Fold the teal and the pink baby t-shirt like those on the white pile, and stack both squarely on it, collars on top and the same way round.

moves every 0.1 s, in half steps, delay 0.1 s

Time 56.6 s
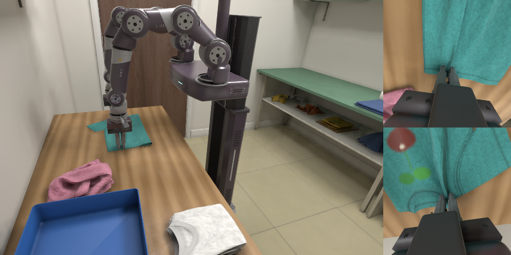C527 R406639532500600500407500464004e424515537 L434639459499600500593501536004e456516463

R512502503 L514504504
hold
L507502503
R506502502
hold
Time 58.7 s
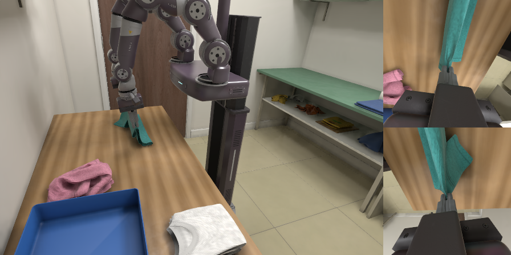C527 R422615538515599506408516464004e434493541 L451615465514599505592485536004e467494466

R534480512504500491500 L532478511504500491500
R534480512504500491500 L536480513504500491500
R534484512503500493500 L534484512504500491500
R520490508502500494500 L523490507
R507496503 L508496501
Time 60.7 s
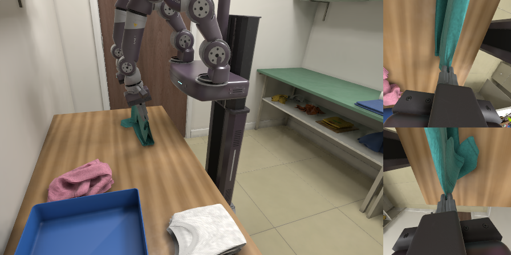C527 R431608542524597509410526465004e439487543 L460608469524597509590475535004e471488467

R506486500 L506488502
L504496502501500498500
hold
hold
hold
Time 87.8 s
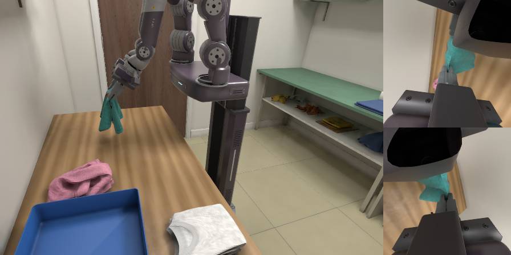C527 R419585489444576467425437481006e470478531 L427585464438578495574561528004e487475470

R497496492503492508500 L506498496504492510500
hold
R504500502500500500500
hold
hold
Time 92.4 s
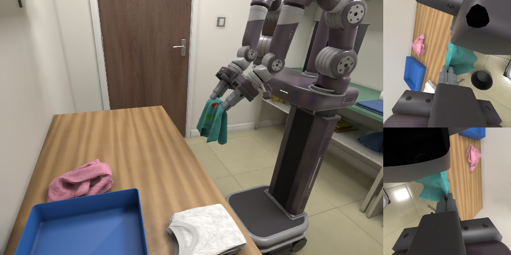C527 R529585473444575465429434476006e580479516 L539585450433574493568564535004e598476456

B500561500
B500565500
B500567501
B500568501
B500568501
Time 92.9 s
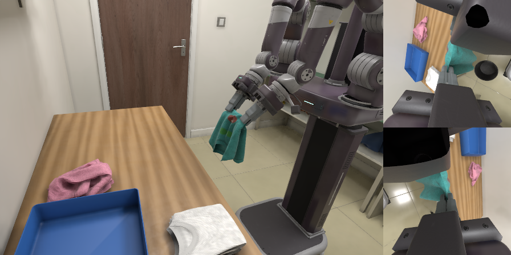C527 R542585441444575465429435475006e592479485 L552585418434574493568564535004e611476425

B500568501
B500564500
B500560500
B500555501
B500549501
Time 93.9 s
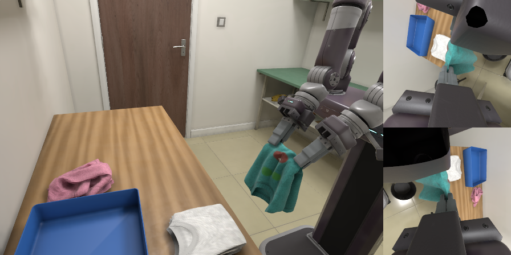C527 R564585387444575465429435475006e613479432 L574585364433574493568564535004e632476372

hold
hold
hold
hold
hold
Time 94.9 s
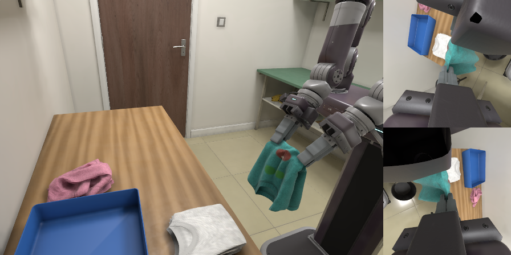C527 R564581387444575465429434475006e614475430 L574581363434574492568564535004e633472370

R502450501e503454503 L502450501e508454501
R502454501e502456501 L502452501e504456502
R502456501e500458500 L502456501e500456500
R502458501e499458497 L501458503e496458500
R502456501e500456500 L501456503e497456501
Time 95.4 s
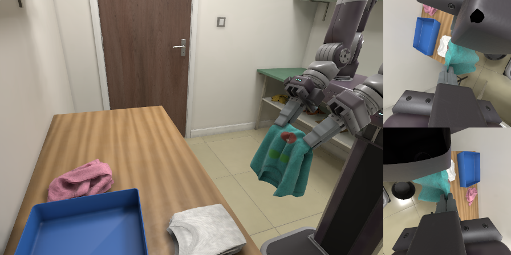C527 R564568387444575465429435475006e615463431 L574568363434574492568564535004e635460370

R502458501e499460497 L502458501e498460499
R502470501e494468493 L502470501e490468498
R502486501e496484494 L502486501e487482499
Le494494500
hold
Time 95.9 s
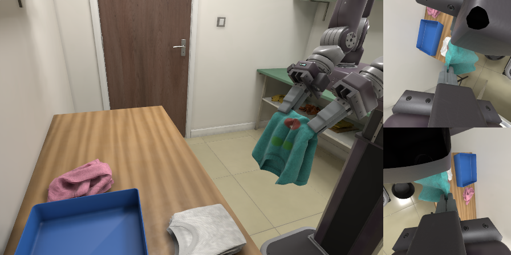C527 R564560386444575465429434475006e614454430 L574560363434574492568564535004e632451370

hold
hold
hold
hold
hold
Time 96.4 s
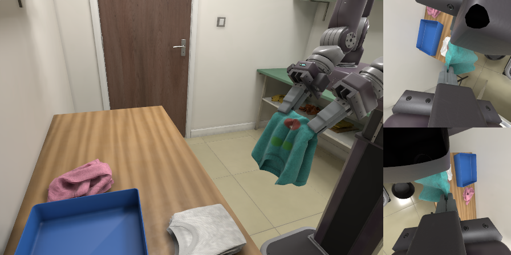C527 R564560386444575465429434475006e614454430 L574560363434574492568564535004e632451370

hold
hold
hold
hold
hold
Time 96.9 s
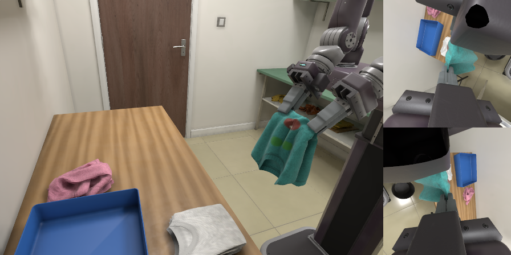C527 R564560386444575465429435475006e614454430 L574560363434574492568564535004e633451370

hold
hold
hold
hold
hold
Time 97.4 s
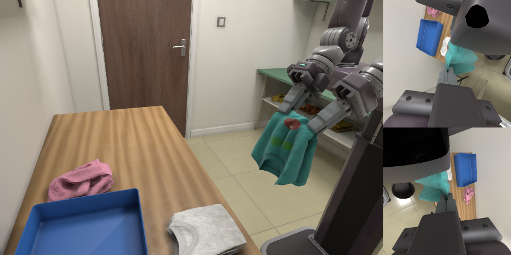C527 R564560386444575465429435475006e614454430 L574560363434574492568564535004e633451370

hold
hold
R472502490500500504500 L472500490497500503500
R441504480500502506500 L440504477492500503500
R428508476500502506500 L428510470492498503500
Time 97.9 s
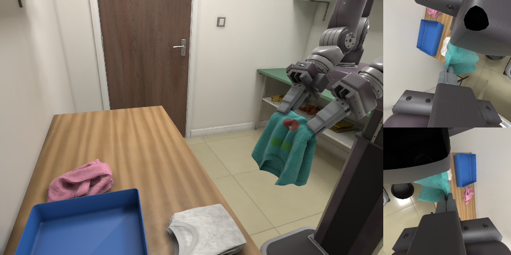C527 R562560386443574465430434475006e613455429 L572560362433574492567565534004e631452370

R428510476501500507500 L428510470491498505500
R432510476501500509500 L431510473491498507500
R434508477499502508500 L435510475491498507500
R438508478499502508500 L439510475491500507500
R438510478501502509500 L437510474490500504500
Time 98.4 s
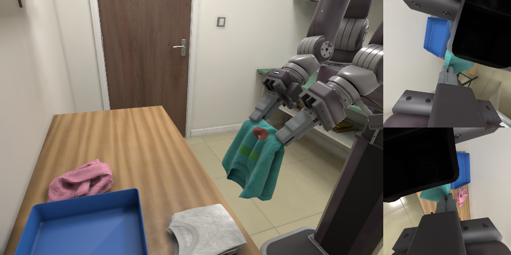C527 R542564379438571466433430476006e602463424 L552564354431571485565570530004e620460367

R438512476501500509500 L438512476490498504500
R438514476499500508500 L440514477491498505500
R439514479499502508500 L439514479495500507500
R442514478497500507500 L441516480497500507500
R444518479498500506500 L444518479497500507500
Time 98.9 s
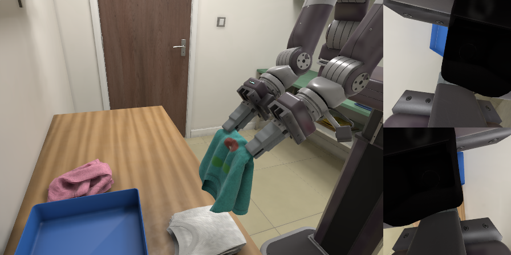C527 R525568372433567467438426476006e593472419 L535568347428567480562574524004e611470365

R446518480498500506500 L446518480497500507500
R446520480497500507500 L446520480498500506500
R448520480497500507500 L448522480498500506500
R448522480497500507500 L449524481497500507500
R449524481498500506500 L449524481497498507500
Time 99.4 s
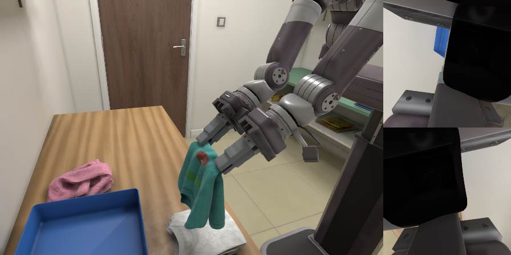C527 R510574366430563466441422477006e584485415 L519574341425563479559578523004e603482362

R449526481498500506500 L451526482498498506500
R451526482497500507500 L453528483498500506500
R453528483497500507500 L453528483497500507500
R458526482 L459528485497500507500
R474514489498500504500 L476516490
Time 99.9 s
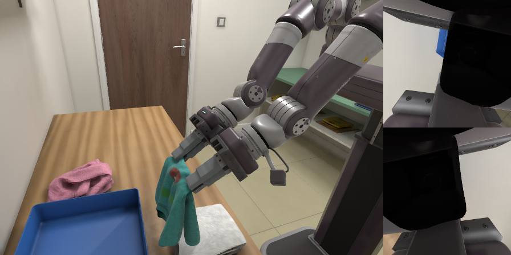C527 R495583361427559465445419479006e578501413 L505582336422559477555581521004e597498359

hold
L504496502
hold
hold
hold
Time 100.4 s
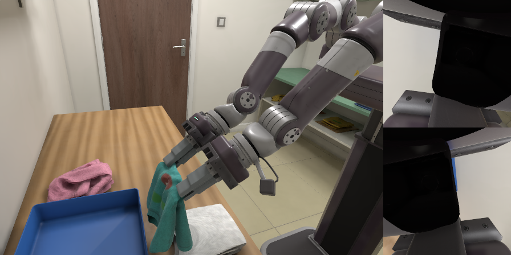C527 R492584359426557464446418479006e576506412 L502584334421557477553582521004e596503359

L500498500
L500496500
hold
hold
hold
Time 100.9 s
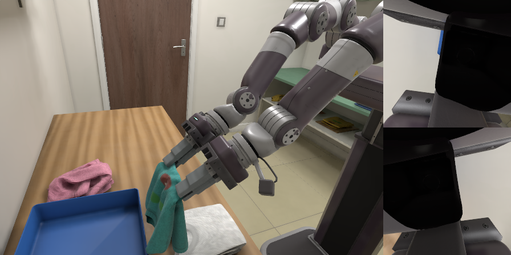C527 R492585359426557464446418479006e576506412 L501585334421557477553582521004e596503359

hold
hold
hold
hold
hold
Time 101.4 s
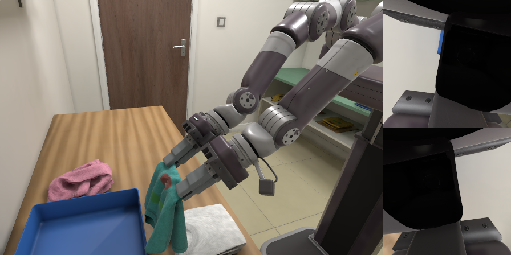C527 R492585359426557464446418479006e576506412 L501585334421557477553582521004e596503359

hold
hold
hold
hold
hold
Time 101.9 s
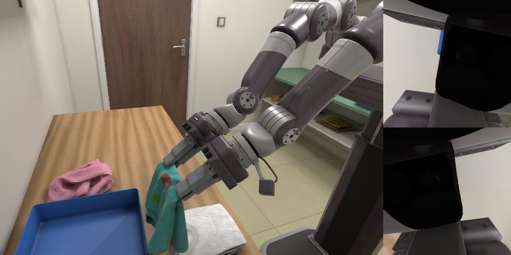C527 R492585359426557464446418479006e576506412 L501585334421557477553582521004e596503359

hold
hold
hold
hold
hold
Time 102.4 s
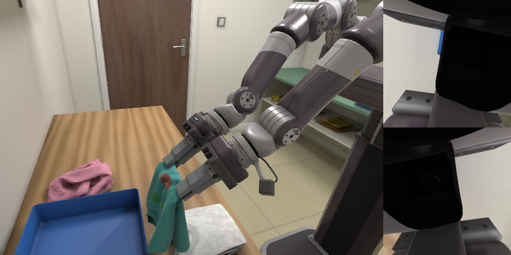C527 R492585359426557464446418479006e576506412 L501584334421557477553582521004e596503359

hold
hold
hold
hold
hold
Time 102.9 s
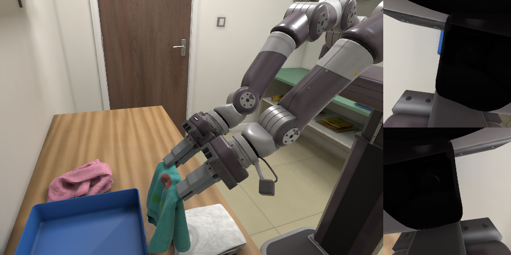C527 R492585359426557464446418479006e576506412 L501585334421557477553582521004e596503359

hold
hold
hold
hold
hold
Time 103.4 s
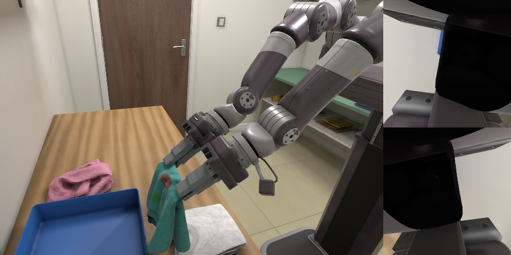C527 R492585359426557464446418479006e576506412 L501585334421557477553582521004e596503359

hold
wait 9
R503510503 L504508502
R503520503 L504520502
R505524504 L506524502
R507520503 L506520502
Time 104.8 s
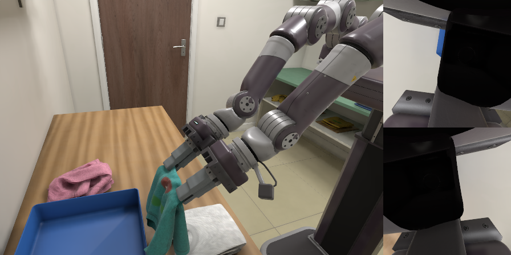C527 R492588359426557464446418479006e576508412 L502588334421557477553582521004e596505359

R509518504 L507518503
R509516504 L511518505
R512514507 L515514506
R518512510 L518512508
R526510511 L525512508
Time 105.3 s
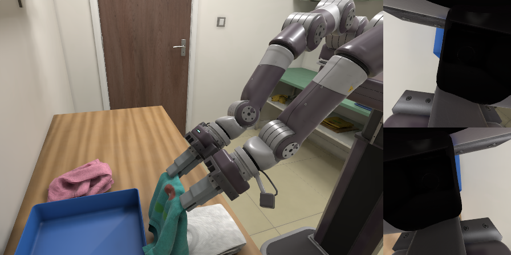C527 R494593360426557464446418479006e576512412 L503593335421557477553582521004e596509359

R531512513 L528510510
R532510511 L532512511
R531512513 L530510512
R528514512 L530514512
R526516511 L528514512
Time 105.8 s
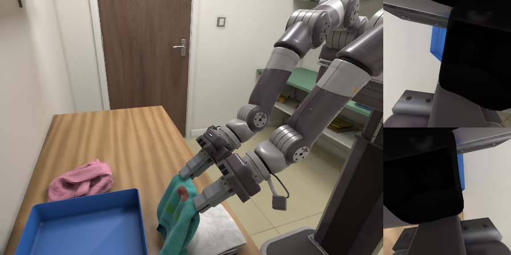C527 R502597363426557464447418479006e579510412 L511597338421557477553582521004e596507360

R526516511 L524516510
R526516511 L527518509
R524516510 L527518509
R526518511 L526518511
R526520511 L526520511
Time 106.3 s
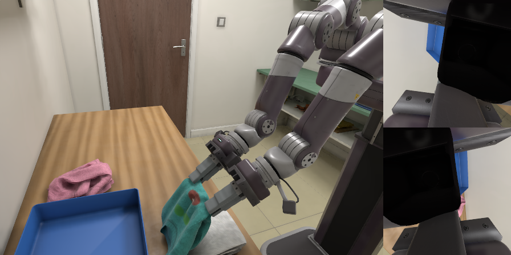C527 R508602366426557464447418479006e581511412 L518602340421557477553582521004e597508361

R524520510 L522518509502500501500
R515512506 L515512506
hold
hold
hold
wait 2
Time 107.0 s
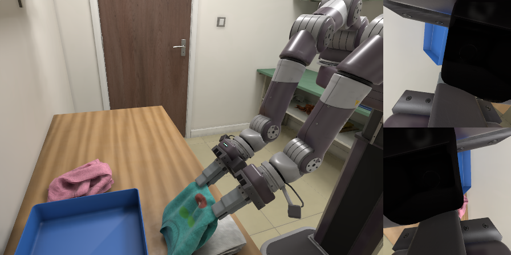C527 R512606367426557464447418479006e582513411 L522605342421557477553582521004e597510361

L504496502
hold
L501496503
hold
hold
R512508503 L512508503
